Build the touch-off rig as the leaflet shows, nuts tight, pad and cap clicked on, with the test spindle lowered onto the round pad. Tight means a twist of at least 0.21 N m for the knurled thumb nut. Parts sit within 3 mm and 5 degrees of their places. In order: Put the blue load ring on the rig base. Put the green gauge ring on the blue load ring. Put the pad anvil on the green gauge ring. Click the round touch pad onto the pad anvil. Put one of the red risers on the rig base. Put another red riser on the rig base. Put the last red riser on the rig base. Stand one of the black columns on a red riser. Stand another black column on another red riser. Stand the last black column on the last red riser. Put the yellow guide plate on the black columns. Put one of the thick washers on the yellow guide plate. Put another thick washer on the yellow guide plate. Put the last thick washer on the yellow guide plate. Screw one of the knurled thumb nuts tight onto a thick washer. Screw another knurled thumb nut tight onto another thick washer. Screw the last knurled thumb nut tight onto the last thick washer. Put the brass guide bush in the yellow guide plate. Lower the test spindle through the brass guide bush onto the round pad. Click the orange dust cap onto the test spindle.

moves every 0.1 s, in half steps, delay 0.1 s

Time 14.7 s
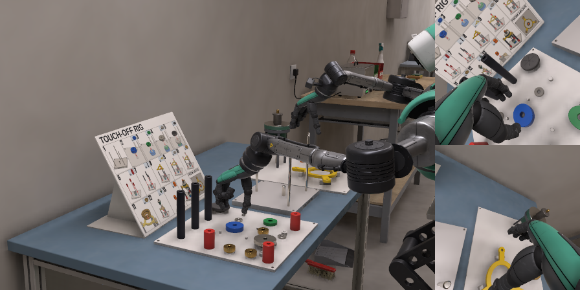C514 R579599709500600500438500578096t515488623i521606624m504606625r487607622l472604602e665569736 L515630605499600500579500439051t515485624i524419626m506419625r490460565l479461559e580578518

R563554561500520500500 Lt500502500
R556546554500518500500
R540534539500514500500
R523522525501508499500
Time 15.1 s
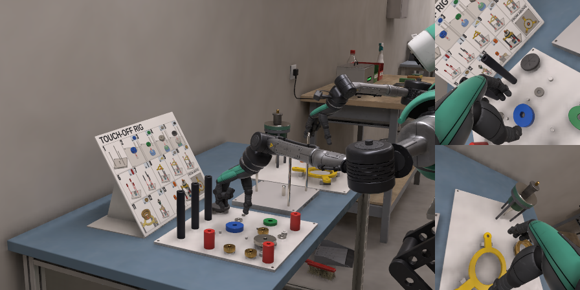C514 R592610722500600500450500586096t515488623i521606624m504606625r487607622l472604602e681573739 L515630605499600500579501439057t515489624i524417626m506417625r490460566l478461560e580578518

R510510510
R503502503
hold
hold
L501520501
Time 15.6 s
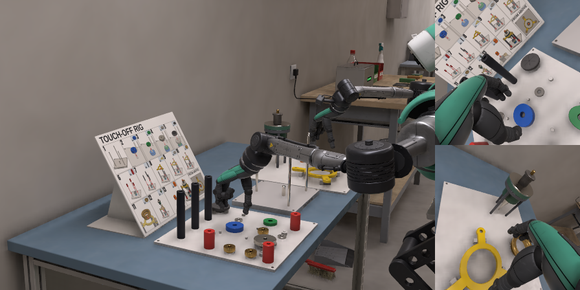C514 R595613725500600500453500588096t515488623i521606624m504606625r487607622l472604602e685573739 L515630605499600500579501439057t515489624i524417626m506417625r490460566l478461560e580578518

L501542501500502500500
L503552500
L500546500
L500538500
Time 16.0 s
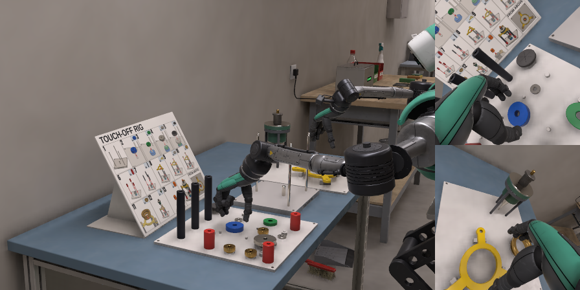C514 R595613725500600500453500588096t515488623i521606624m504606625r487607622l472604602e685573739 L515637605500600500579500438057t515489624i524417626m506417625r490460566l478461560e580579519

L501530499
L503516500
hold
L500500500
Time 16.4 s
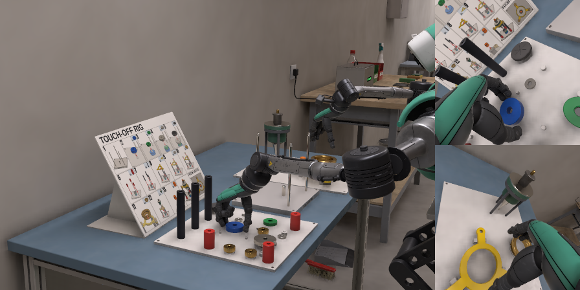C514 R595613725500600500453500588096t515488623i521606624m504606625r487607622l472604602e685573739 L515643605499600500579500438057t515489624i524417626m506417625r490460566l478461560e580581520

hold
Lt500497500i500502500m500503500
Lt500495500i500505500m500505500
Lt500495500m500505500
Lt500496500i500505500m500505500
Lt500496500i500505500m500505500
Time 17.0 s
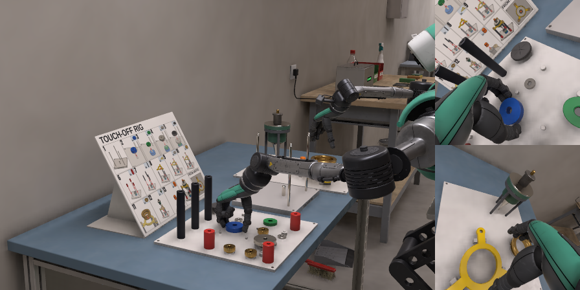C514 R595613725500600500453500588096t515488623i521606624m504606625r487607622l472604602e685573739 L515643605499600500579501438049t515485625i524421626m506422625r490460566l478461560e580581520

Lt500501500i500506500m500502500
Li500503500m500500499
Lt500493499m500503499r500500499l501500499
Lt501485498i499505499m500506499r500500497l501500497
